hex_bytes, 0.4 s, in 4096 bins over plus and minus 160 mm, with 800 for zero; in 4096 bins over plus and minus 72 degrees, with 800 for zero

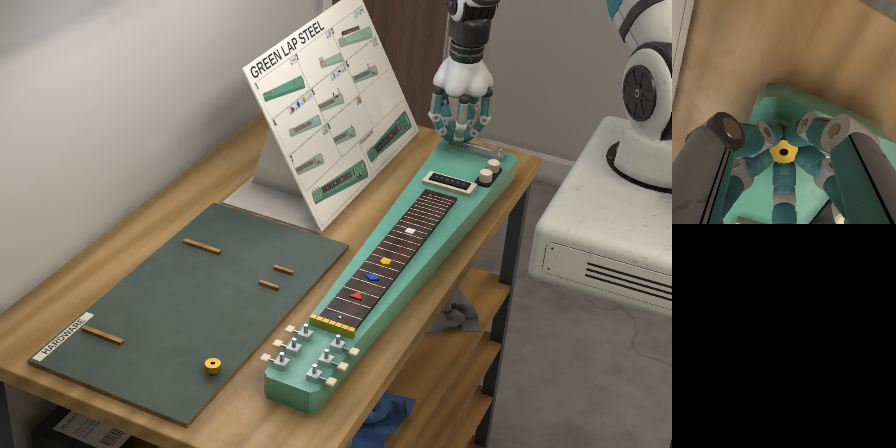R 262 906 1740, 0 100 0, 56 0 -83, 16, tips 0 -16 146, 15 -5 146, 9 13 147, -10 14 147, -15 -5 146. Base. Camera 976, 2 54 84, 100 -4 0

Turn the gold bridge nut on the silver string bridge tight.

8008008008007FE7FFFD48007E280A81A7ED81480A8268137EA81280D7E87FB80A800800800
